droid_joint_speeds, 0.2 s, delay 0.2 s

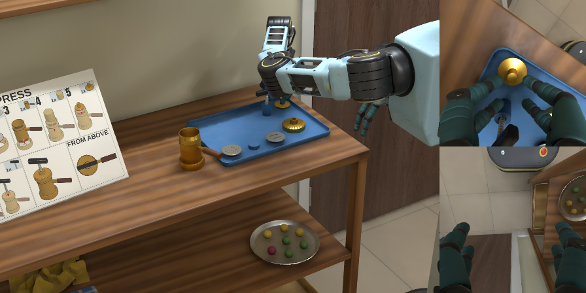R joints 22 9 -39 104 22 -115 -45, 406 -64 -25, 0 0 -100, 0 100 0, 112, tips 19 -66 131, 19 66 131, -19 66 131, -19 -66 131. L joints 71 23 -68 60 -112 94 -113, 593 174 48, 0 0 -100, -83 -55 0, 25, tips 19 21 131, 19 -20 131, -19 -21 131, -19 21 131. Torso joints 646. Base. Camera -991 1034 948, 79 -33 -51, -41 -91 -5

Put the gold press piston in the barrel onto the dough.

[0.00, 0.00, 0.00, 0.00, 0.00, 0.00, 0.00, 0.00, 0.000, 0.000, 0.000, 0.000, 0.000, 0.000, 0.000, 0.000, 0.000, 0.000, 0.000, 0.000, -0.01, -0.01, -0.01, -0.03, -0.01, -0.03, -0.01, 0.87, 0.000, -0.013, 0.000, 0.000, 0.013, 0.000, 0.000, 0.011, 0.000, 0.000, -0.013, 0.000, 0.000, 0.000, 0.000, 0.00]
